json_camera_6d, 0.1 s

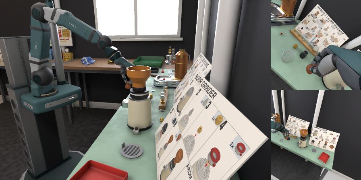R -36 -47 998, 3 94 33, 99 3 -16, 8, tips 16 34 124, 21 54 124, 4 59 126. Base. Camera 1225, -2 -94 -33
{"arm": {"position": [-0.036, -0.047, 0.998], "rotation": [0.163, -0.327, 0.931, 0.986, 0.027, -0.163], "gripper": 0.008, "thumb": [0.016, 0.034, 0.124], "index": [0.021, 0.054, 0.124], "middle": [0.004, 0.059, 0.126]}, "base": [0.000, 0.000, 0.000]}

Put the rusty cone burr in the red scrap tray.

{"arm": {"position": [-0.058, -0.032, 0.946], "rotation": [0.279, -0.318, 0.906, 0.960, 0.069, -0.271], "gripper": 0.000, "thumb": [0.016, 0.044, 0.121], "index": [0.020, 0.050, 0.123], "middle": [0.005, 0.051, 0.122]}, "base": [0.000, 0.000, 0.000]}
